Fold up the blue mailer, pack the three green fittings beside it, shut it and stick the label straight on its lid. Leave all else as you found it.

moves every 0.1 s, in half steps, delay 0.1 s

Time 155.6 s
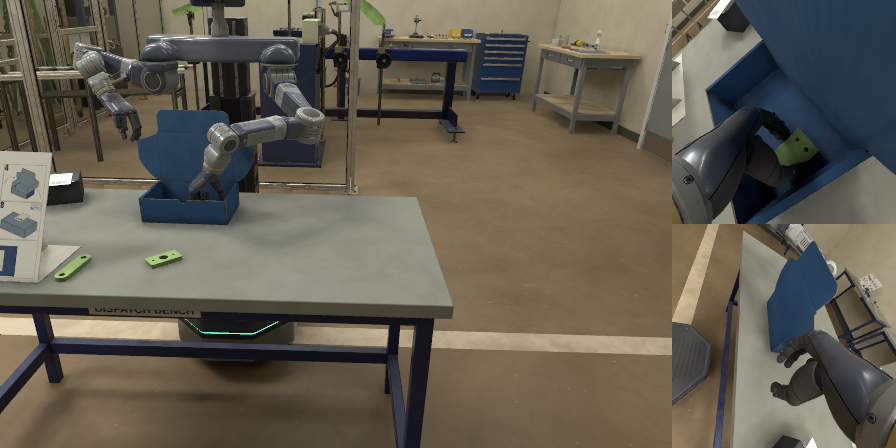C524 R335601661502600499585498448031t515524625i524570626m506570625r490540566l479539559e276550742 L409643615524597509596477485049t515485625i524421626m506422625r490460565l479461560e479588653

L501496503
L502494501
L502466501m500500501
L502420501m501502500
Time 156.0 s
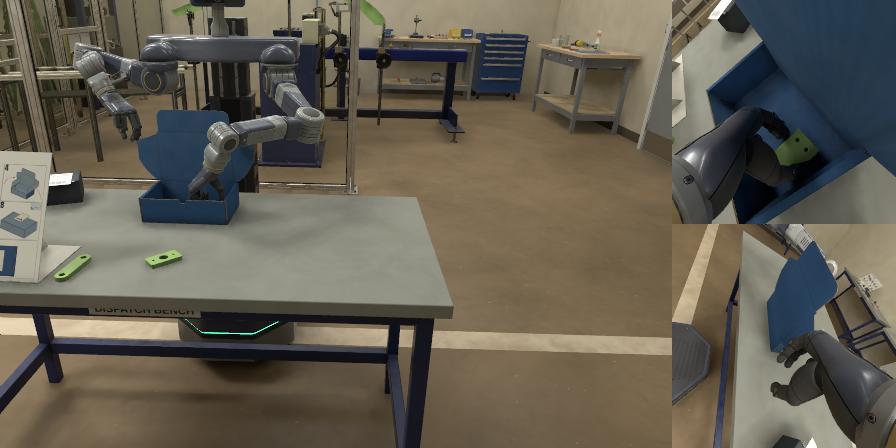C524 R335601661502600499585498448031t515524625i524570626m506570625r490540566l479539559e276550742 L409642615525596509596477485050t515485625i524421626m506419626r490460566l479461560e479588652

L509396500e509452491
L525400495500500504500e516454495
L555424486503502511500e532470508
L593456474506502519500m500501500e550494524
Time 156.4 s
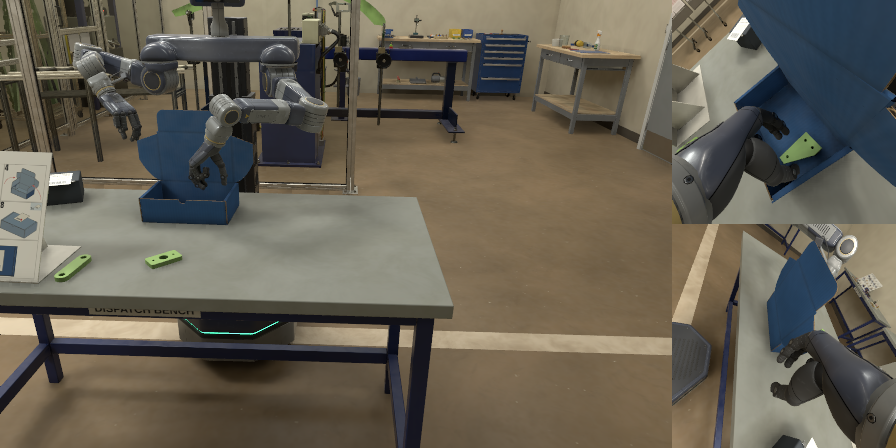C524 R335601662502600499585498448031t515524625i524570626m506570625r490540566l479539559e276549742 L412621614522597509597480484049t515485625i524421626m507421626r490460566l479461560e482579651

L619478468505500525500e558512535
L629486471505496525500e556516539
L627482486499486520500e564514550
L621476507490472510500e580514572
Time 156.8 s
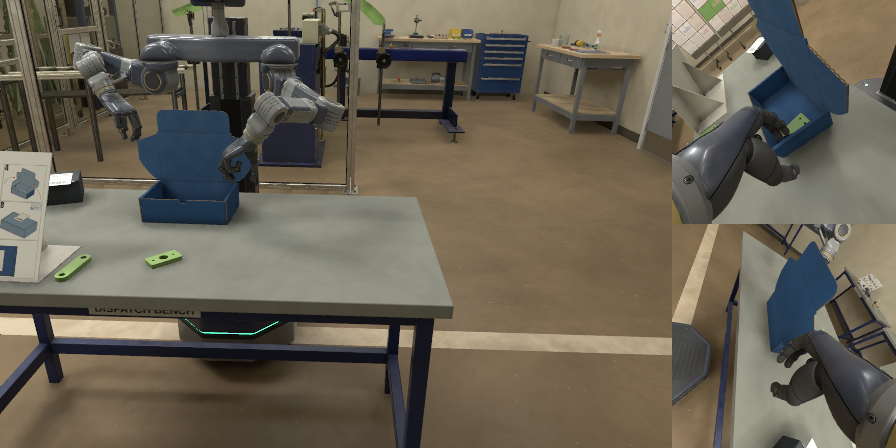C524 R335601661502600499585498448031t515524625i524570626m506570625r490540566l479539559e276549742 L437616607504599512599497486049t515485625i524421626m507422626r490460566l479461560e494580658

L607470534485462503500e586516593
L585470561485458499500e582518609
L556470586488460498500e569520613
L527470607494466499500e552522611
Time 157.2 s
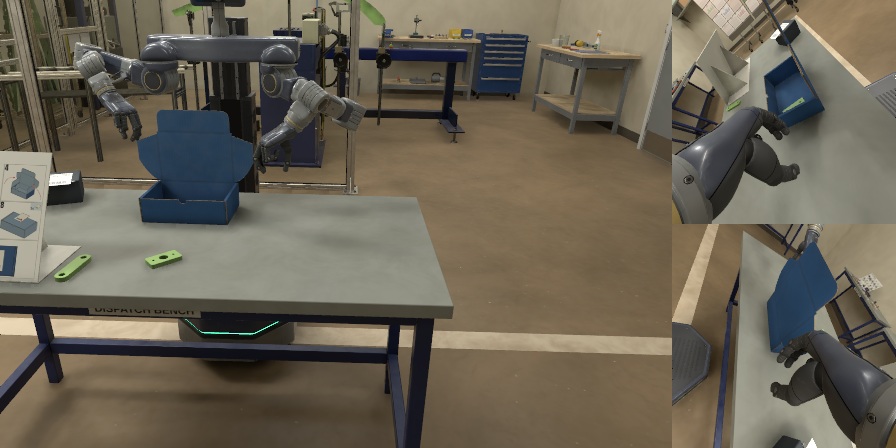C524 R335601662502600499585498448031t515524625i524570626m506570625r490540566l479539559e276549742 L458610616500600502599500515049t515485625i524421626m507422626r490460566l479461560e512584678

L510472618500470500500e537518606
L502474624503472499500e529516608
L501474627502474501500e517514609
L502472628502474501500e509514611
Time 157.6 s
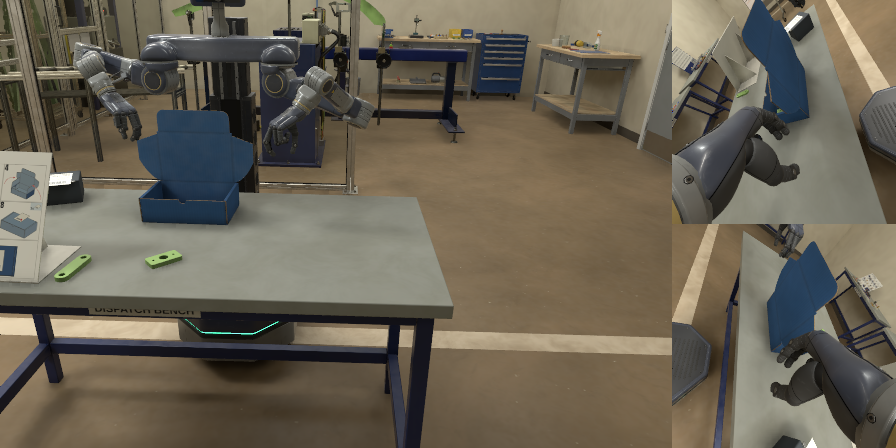C524 R335601661502600499585498448031t515524625i524570626m506570625r490540566l479539559e276549742 L460604642500600499593500537049t515485625i524421626m507422626r490460566l479461560e521588703

L502480598503480499500e502508585
L500492547
L499498511502498501500
L500500500502500501500
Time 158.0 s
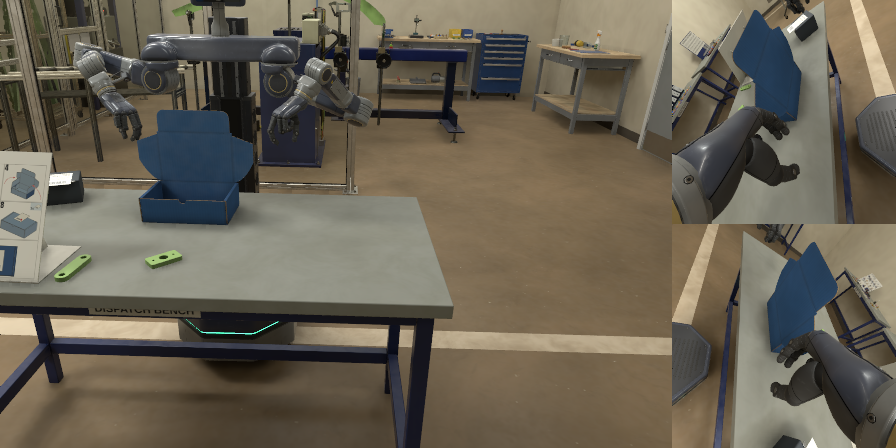C524 R335601662502600499585498448031t515524625i524570626m506570625r490540566l479539559e276549742 L460601658500600500588500548049t515485625i524421626m507422626r490460566l479461560e522590721

hold
Re497512501
Re493534496
Re491548491
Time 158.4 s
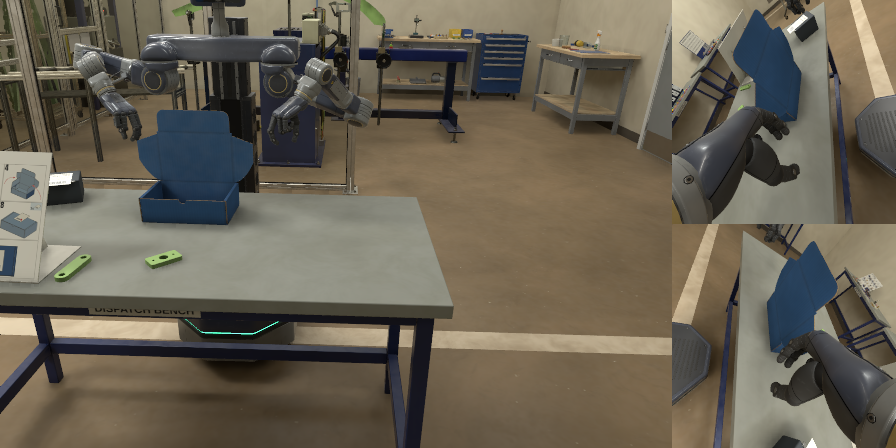C524 R335601662502600499585498448031t515524625i524570626m506570625r490540566l479539559e276550742 L460601658500600500588500548049t515485625i524421626m507422626r490460566l479461560e522590721

Re494536490
hold
hold
hold
